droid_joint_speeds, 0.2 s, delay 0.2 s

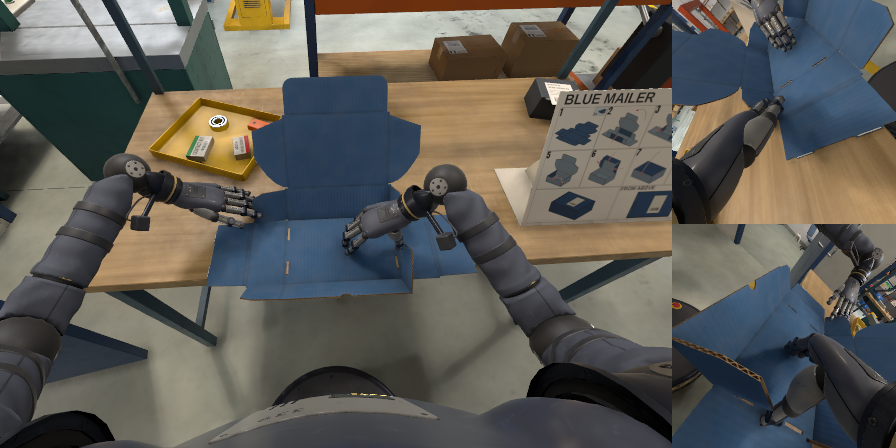R joints 17 26 -24 103 66 -87 -58, 429 -118 835, 1 4 -100, -1 100 4, 96, tips 16 -13 122, 21 106 124, 4 105 125, -12 107 121, -28 101 104. L joints 31 37 -28 81 79 -80 -68, 524 237 830, 0 -1 -100, -14 99 -1, 29, tips 56 -104 74, 27 -145 95, -1 -150 105, -18 -145 97, -40 -123 85. Torso joints 730. Base. Head -5 57. Camera 117 -5 1428, 54 -5 -84, -9 -100 0

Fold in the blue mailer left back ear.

[-0.01, 0.00, 0.00, 0.01, 0.00, 0.00, 0.00, 0.08, 0.000, 0.000, 0.000, 0.000, 0.000, 0.000, -0.001, 0.005, 0.004, 0.000, 0.000, 0.000, 0.000, 0.000, 0.000, -0.40, 0.14, 0.15, 0.49, 0.14, 0.16, 0.15, 0.68, 0.000, 0.000, 0.000, 0.000, 0.000, 0.000, 0.003, -0.003, -0.006, 0.000, 0.000, 0.000, 0.000, 0.000, 0.000, 0.000, 0.000, 0.000, 0.00, 0.00, 0.00]
